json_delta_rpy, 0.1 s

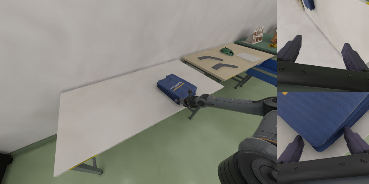R 347 -732 842, 47 -48 -74, -72 -70 0, 94. L 458 240 1155, 23 -88 -42, 39 48 -79, 94. Base. Head -43 46. Camera 219 -55 1531, 51 -47 -72, -68 -73 0

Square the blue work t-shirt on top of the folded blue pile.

{"right": {"position": {"x": 6.3, "y": -6.6, "z": 0.9}, "rotation": {"roll": -0.1, "pitch": -0.3, "yaw": 0.1}}}
